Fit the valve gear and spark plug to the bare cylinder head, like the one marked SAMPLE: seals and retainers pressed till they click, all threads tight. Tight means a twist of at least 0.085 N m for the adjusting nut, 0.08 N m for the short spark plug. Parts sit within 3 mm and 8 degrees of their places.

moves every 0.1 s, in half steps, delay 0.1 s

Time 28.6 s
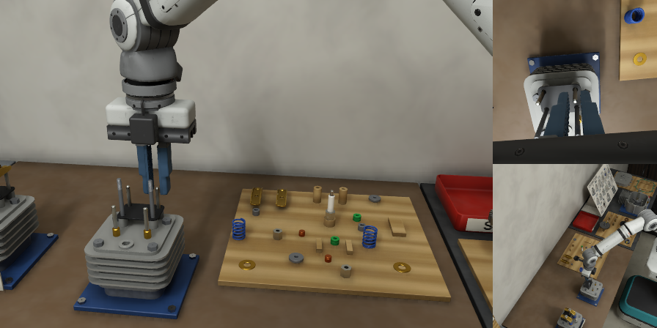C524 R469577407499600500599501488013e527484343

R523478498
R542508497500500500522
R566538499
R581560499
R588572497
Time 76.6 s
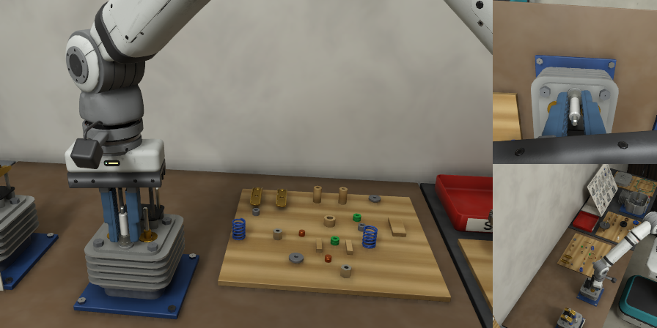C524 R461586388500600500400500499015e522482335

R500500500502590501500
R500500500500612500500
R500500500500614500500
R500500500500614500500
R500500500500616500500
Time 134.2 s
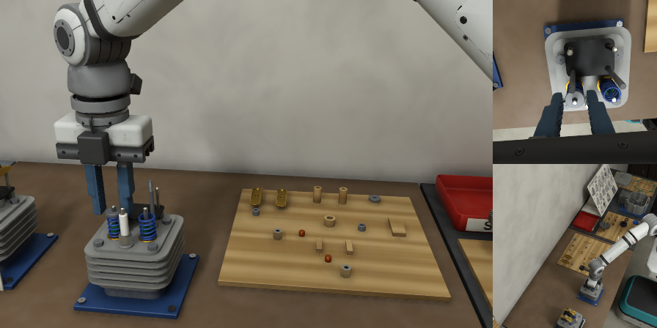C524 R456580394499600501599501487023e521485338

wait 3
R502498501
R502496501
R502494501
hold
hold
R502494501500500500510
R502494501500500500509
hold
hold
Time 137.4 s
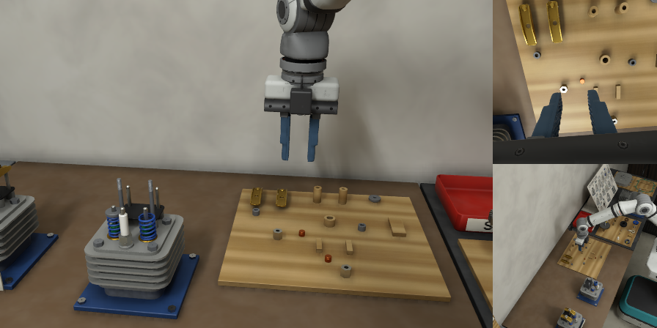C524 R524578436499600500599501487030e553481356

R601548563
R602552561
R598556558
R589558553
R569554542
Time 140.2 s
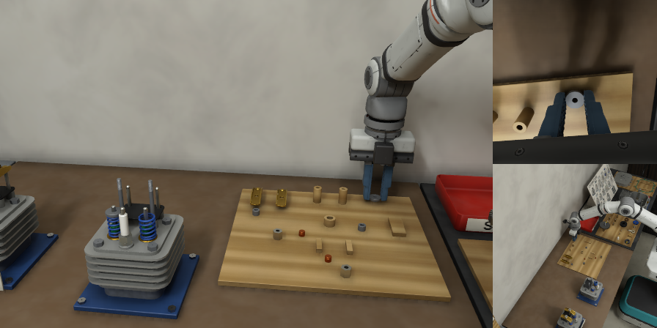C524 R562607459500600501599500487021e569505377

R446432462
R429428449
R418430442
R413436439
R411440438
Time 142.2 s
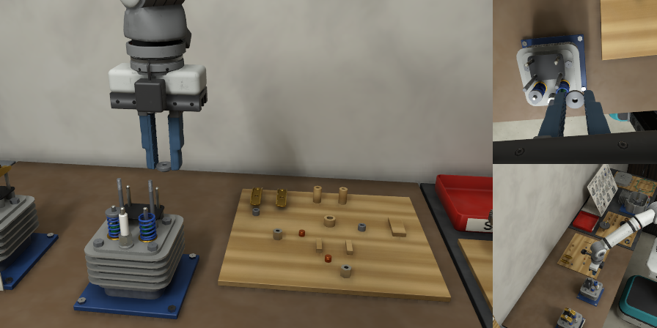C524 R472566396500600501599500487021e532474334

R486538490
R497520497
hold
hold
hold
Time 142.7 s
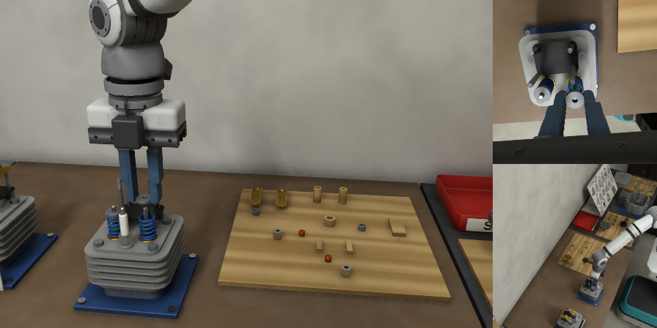C524 R467574393499600500599501487021e528477335

R500506500
R500514500
R500518500
R500516500
R500516500
R500516500500500500510
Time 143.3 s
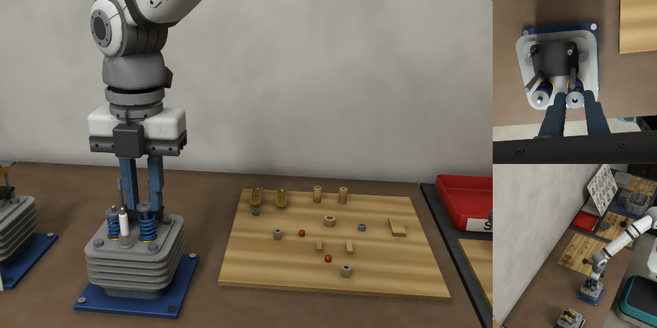C524 R467578393499600500599501487021e528478335

R500510500500500500507
hold
hold
hold
R501494498
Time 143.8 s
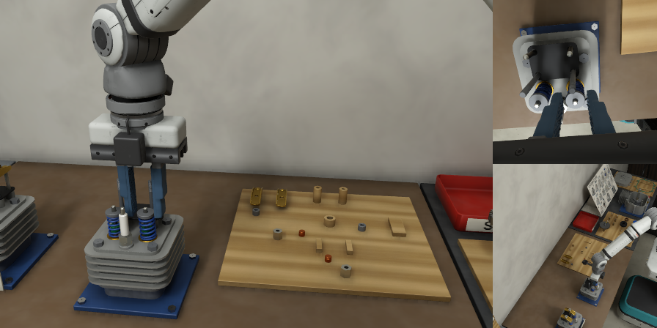C524 R467580393499600500599501487028e527479336

R501490498500500500485
R500492500
hold
hold
hold
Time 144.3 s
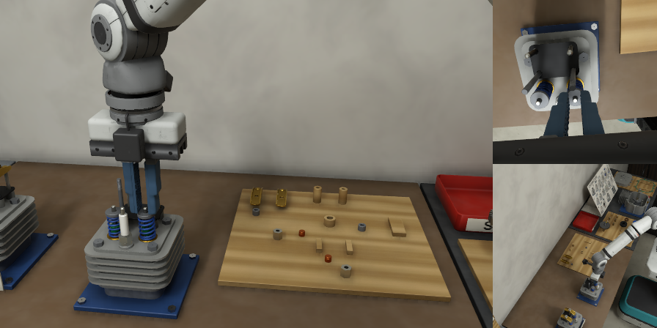C524 R467579393499600500599501487013e527478336

R502506499
R500512500
R500514500
R500520500
R500522500
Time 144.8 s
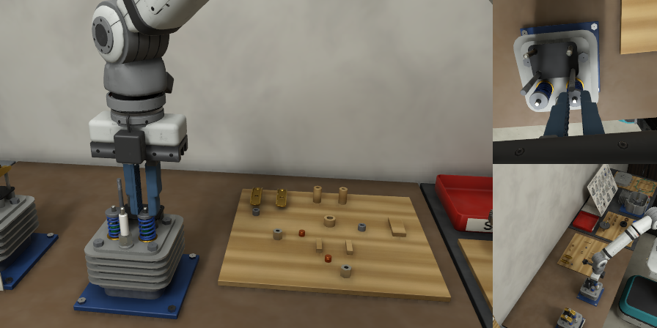C524 R467579393499600501599501487013e527478336

R500522500
R500516500
R500510500
R500502500
R500498500500500500515
R500496500
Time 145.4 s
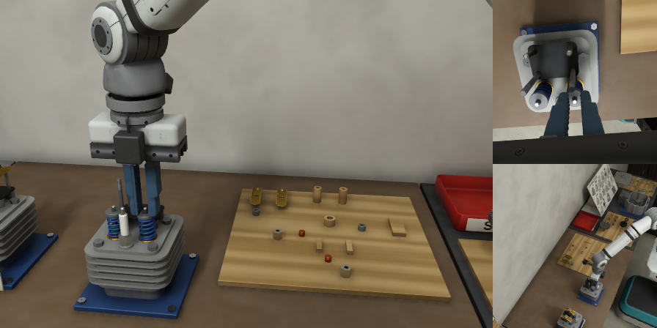C524 R467579393499600500599501487013e527479336

hold
hold
R500500500
R500504500
R500508500500500500472
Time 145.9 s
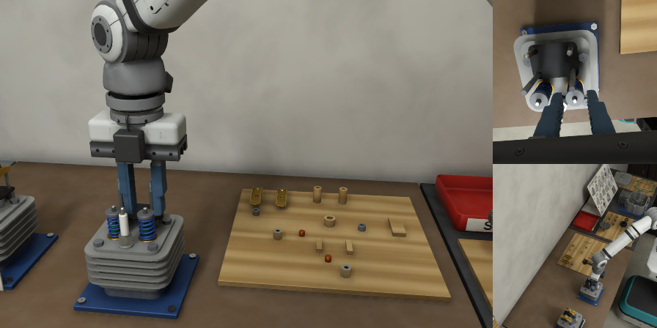C524 R467579393499600500599501487028e527478336

R500508500
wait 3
R500498500
R500496500
hold
hold
R500496500500500500510
hold
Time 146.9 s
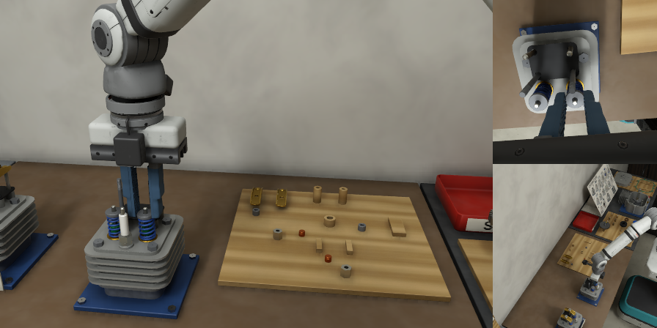C524 R467580393499600500599501487020e527479336

hold
hold
hold
hold
R501490498
R501474498
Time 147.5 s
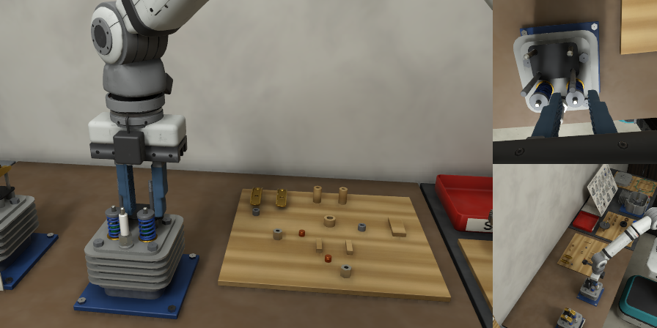C524 R467579393499600500599501487030e527479336

R505456504
R514442508
R534448520
R557468534
R576498548500500500489
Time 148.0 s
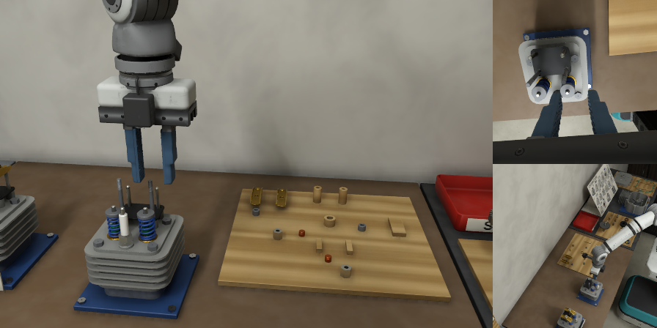C524 R472568396499600501599501487030e531475334

R589522555
R593538554
R592548556
R589556555
R587562553
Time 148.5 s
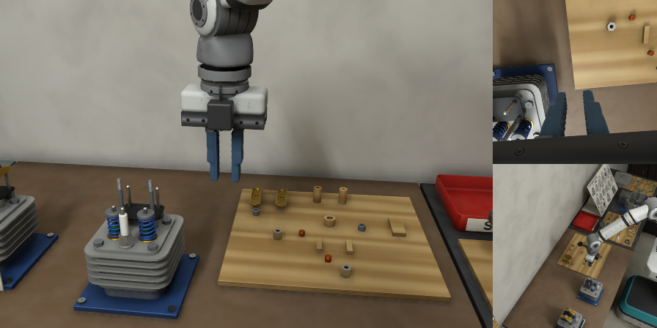C524 R496576410499600500599501487019e541474341

R586564550
R586566550
R579568546
R569568542
R554558531
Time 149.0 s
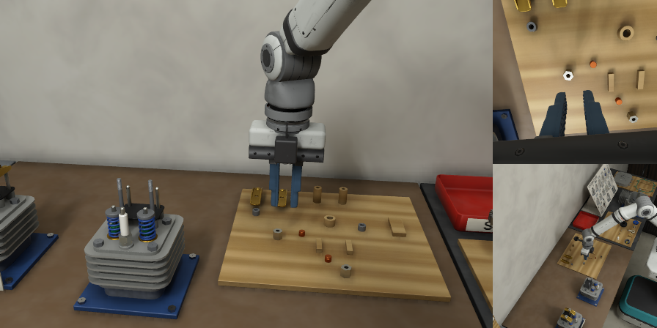C524 R518594424499600500599501487019e548480353

R534544520
R518526511
hold
hold
hold
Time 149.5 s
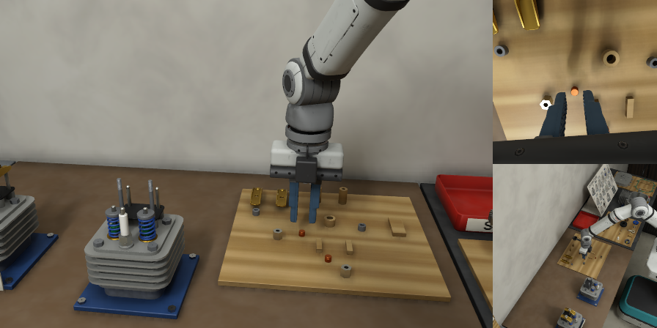C524 R524602428499600501599501487019e550486359

hold
R501514498
R501528498
R498532499
R498526499
R500514500
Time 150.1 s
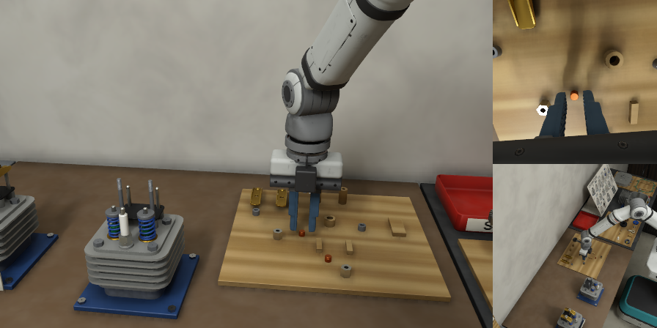C524 R524606428499600501599501487019e550488361

hold
hold
R501500498500500500481
hold
hold
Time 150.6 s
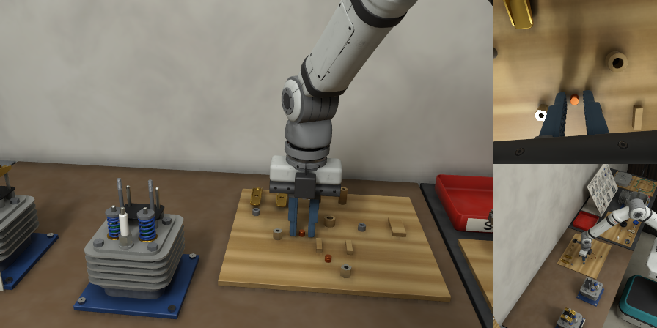C524 R524609427499600501599501487019e549489362

hold
R500498500
hold
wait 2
R498480499
R492458498
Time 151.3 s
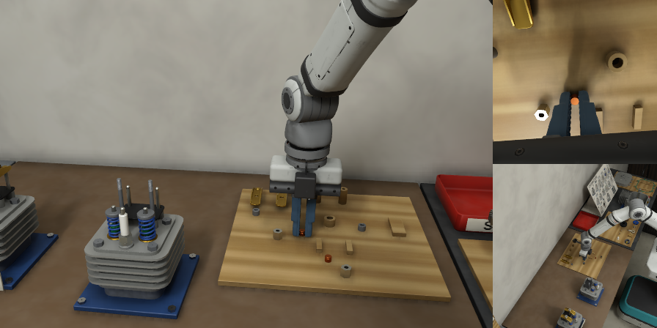C524 R524608428499600501599501487009e549489362

R473432486
R451416474
R429412464
R416416458
R408424456
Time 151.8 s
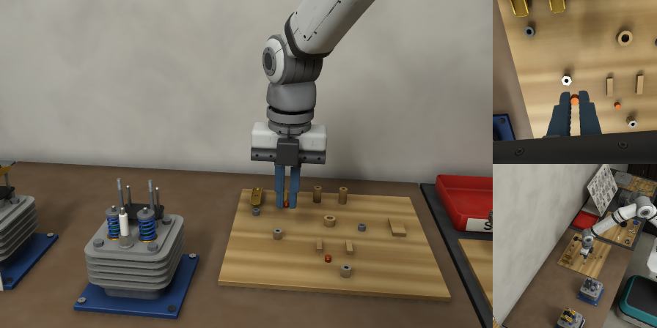C524 R514591423499600501599501487009e547480353

R405430453
R401434452
R400440450
R396448449
R394456448
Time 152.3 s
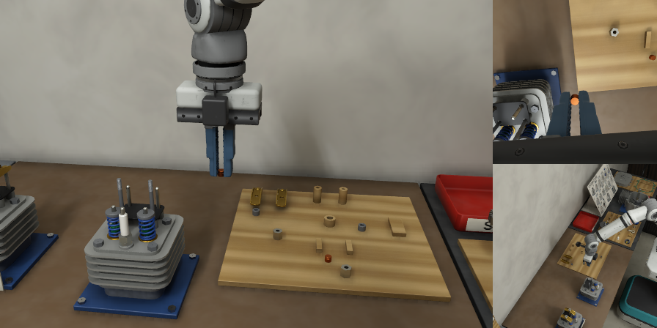C524 R489572410500600501599501487009e539475341

R390470447
R394486448
R411514455
R432538467
R463548484
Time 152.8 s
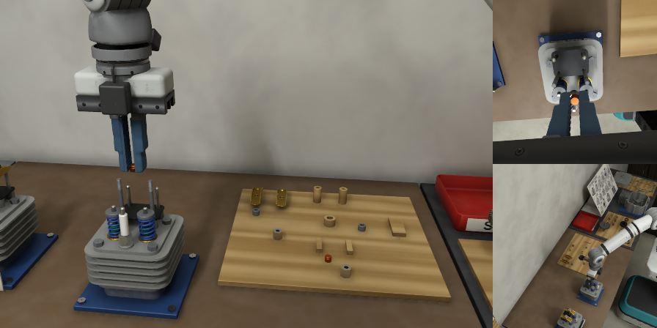C524 R461566397500600501599500487009e526479336

R485542494
R497524497
R501508498500500500500
R500500500
hold
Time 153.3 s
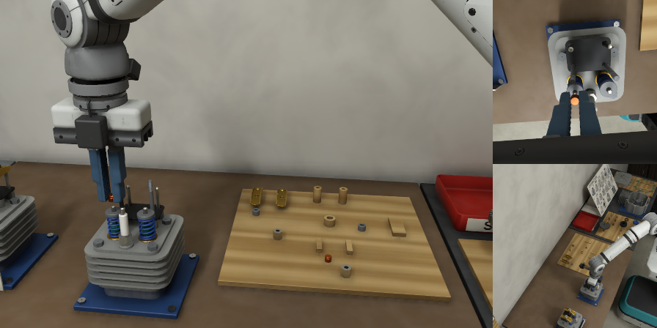C524 R456575394499600500599501487009e522483337

hold
R502504501
R502510501
R500512500
R500510500
R500510500
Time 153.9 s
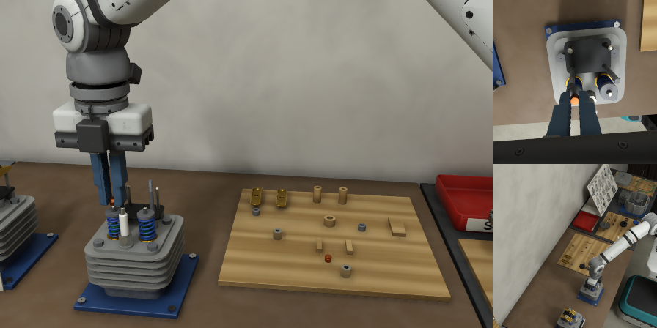C524 R456577394499600500599501487009e521484337

R500510500
hold
hold
R500500500500500500510
R500500500500500500508
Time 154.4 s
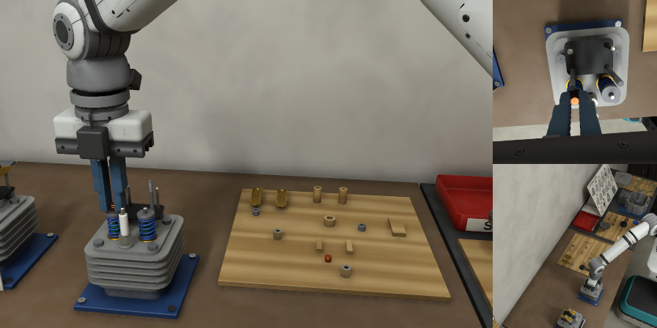C524 R456578394499600500599501487009e521485338

hold
hold
R500496500
R502480501
R506462500
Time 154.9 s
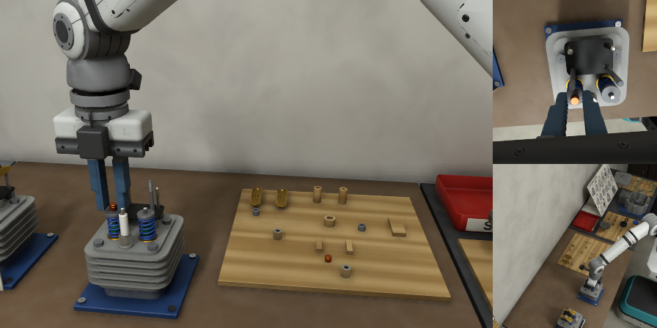C524 R456578394499600500599501487017e521485338

R526448505
R551446510
R583462516
R609484519
R620508522
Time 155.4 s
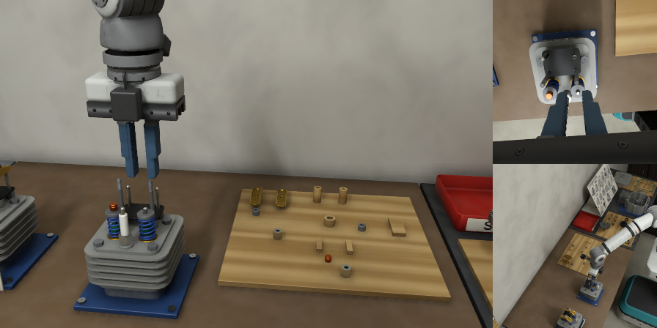C524 R470567397499600501599501487017e529477335

R620524522
R618536522
R616544523
R612552522
R610556522
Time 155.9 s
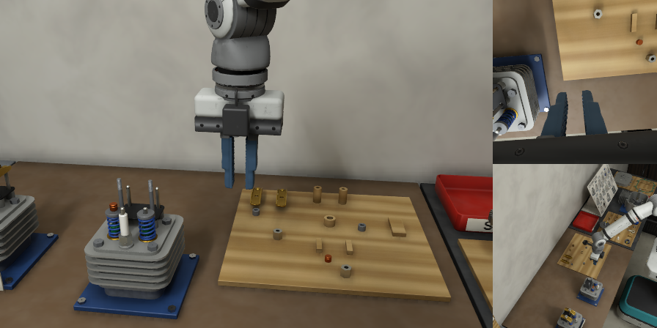C524 R501575403499600500599501487017e544469336

R607564519
R603570518
R589576516
R573576514
R547564509
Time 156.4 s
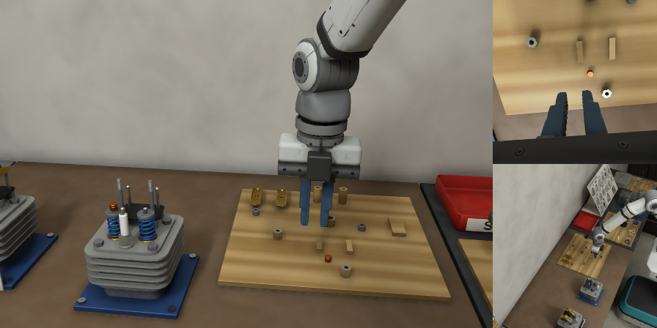C524 R528594408499600500599501487017e553471344

R524544504
R506520502
R500506500
R500500500
hold
R500502500
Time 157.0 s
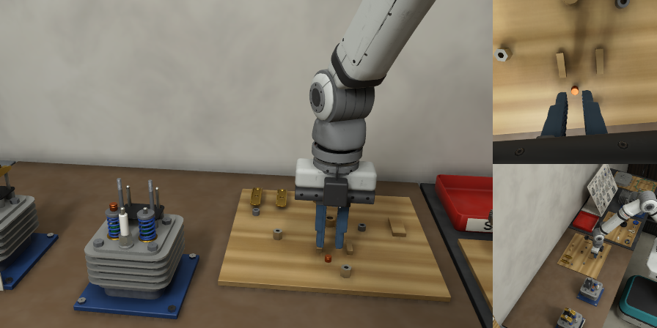C524 R532602409500600501599500487017e554475350

R500514500
R500526500
R500530500
R500526500
R500514500
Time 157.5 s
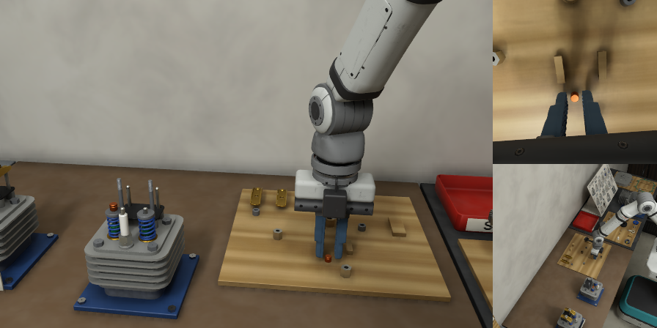C524 R532607409500600500599500487017e554478352

hold
R501500498
R501500498500500500483
hold
hold
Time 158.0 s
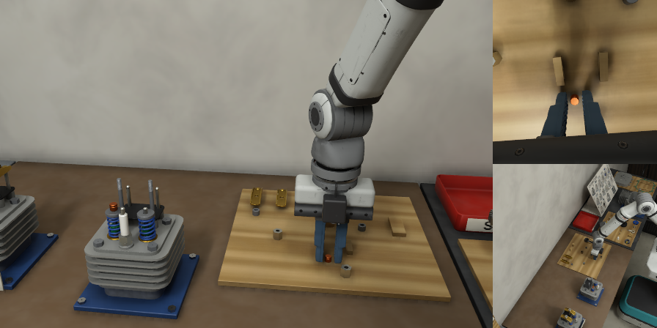C524 R532609409500600501599500487014e553479353

hold
hold
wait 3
R496484499
R488466497
R467446493
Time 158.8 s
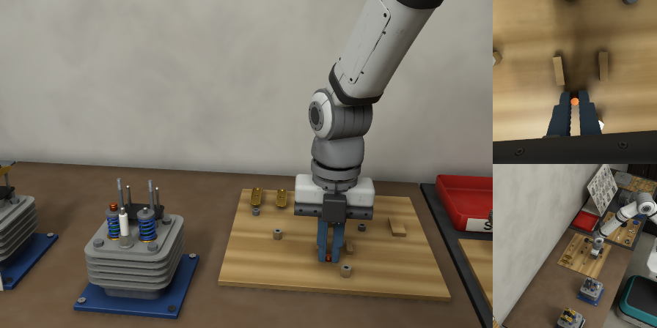C524 R532608409500600501599500487009e553478353

R442434486
R420432480
R409436477
R401442477
R399448476
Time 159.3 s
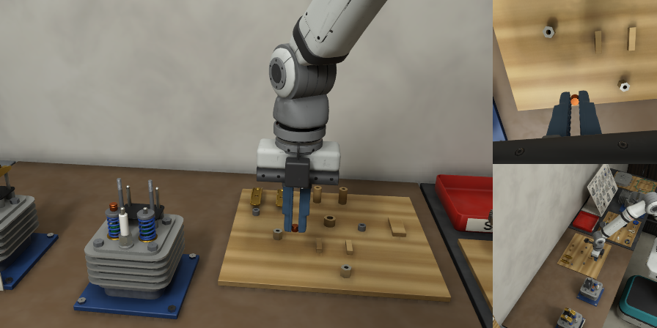C524 R516591405500600501599500487009e549472343

R397452474
R395454473
R393458473
R395464473
R399472476
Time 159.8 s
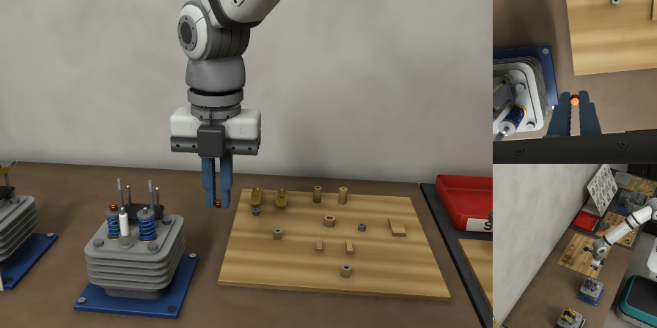C524 R488578398500600501599500487009e538472336

R408480479
R434494484
R461504489
R483506495
hold
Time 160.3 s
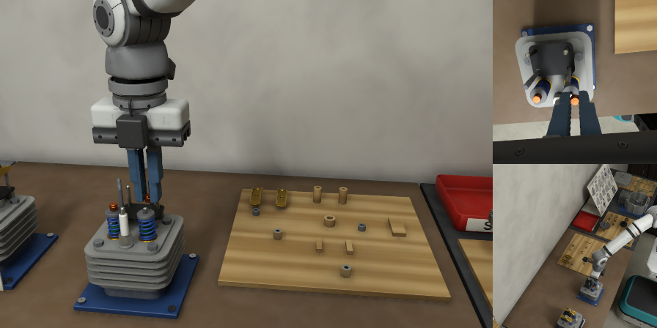C524 R468575393500600500599500487009e529477335

hold
hold
R502504501
R502508501
R500510500
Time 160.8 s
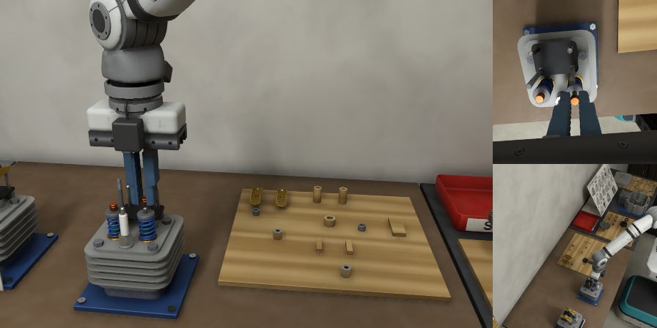C524 R467576393499600500599501487009e528477335

R500510500
R500510500
R500508500
hold
hold
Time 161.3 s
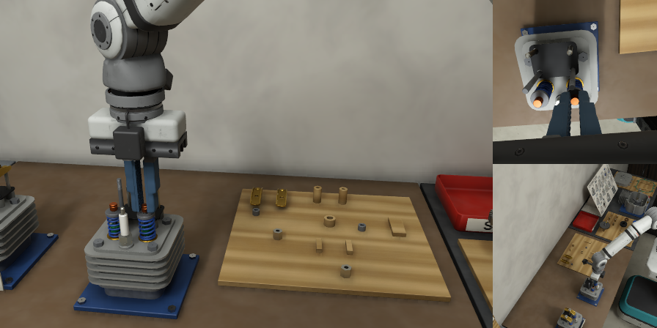C524 R467578393499600500599501487009e527478336

hold
R500500500500500500510
R500500500500500500508
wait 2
R500490500
R500472500
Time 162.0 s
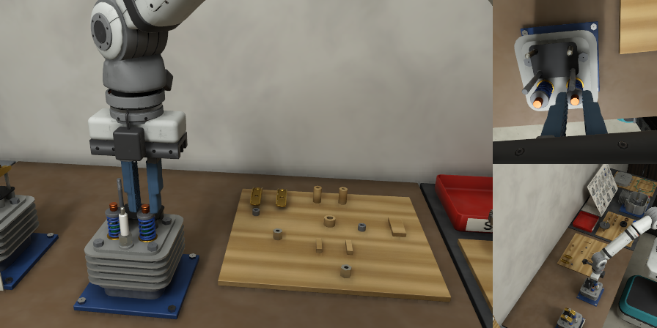C524 R467578393499600500599501487017e527478336

R505454505
R510444515
R522454539
R541478569
R554506591500500500511
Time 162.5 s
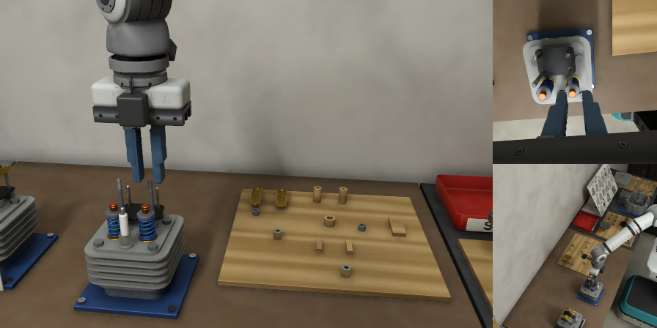C524 R469567397499600501599501487017e531476335

R559526603
R559538603
R559544601
R560550599501498498500
R558554599
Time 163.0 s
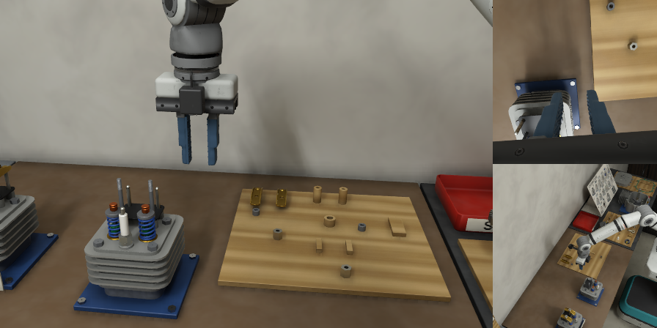C524 R485574423499600500599501487028e535485351

R556560598
R555562596
R552564589
R548566582
R538560564
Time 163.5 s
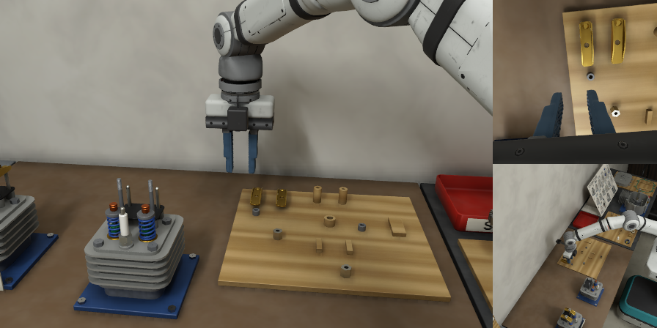C524 R500590449500600500599500488028e538505368

R524546542
R511526520502500501500
R503510505
R500502500
hold
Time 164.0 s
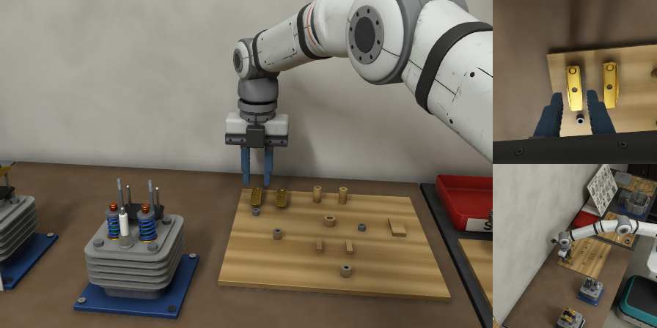C524 R506600459500600500599500488028e541519376

hold
R500514500
R500528500
R500532500
R500524500
R501514498
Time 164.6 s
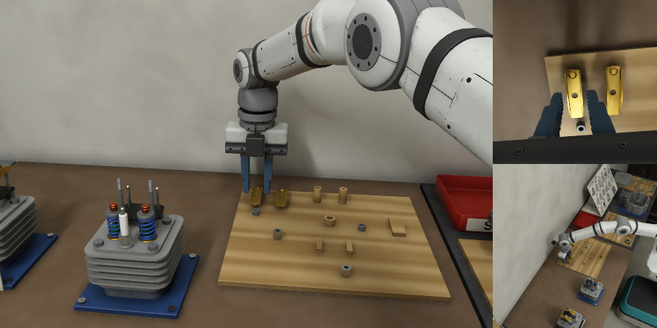C524 R506605459500600501599500488028e540521376

hold
hold
R500498500500500500481
hold
hold
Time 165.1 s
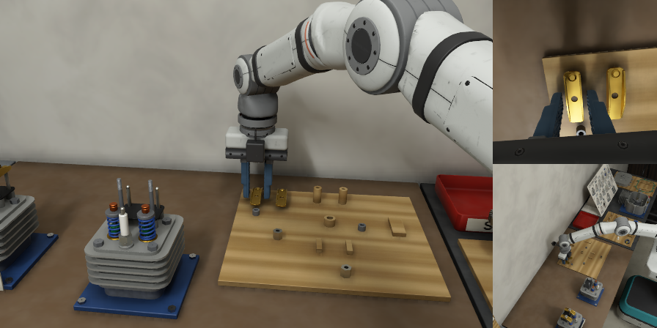C524 R506606459500600501599500488025e540521376

hold
hold
hold
R499484498
R495464495
R482438481
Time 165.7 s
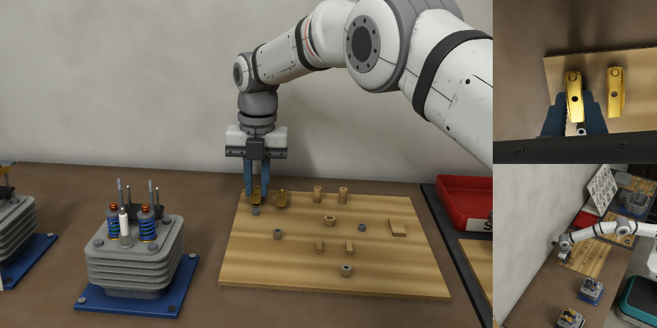C524 R505604459500600501599500488018e540521376

R469422462
R453418444
R444422433
R437430427
R436436422
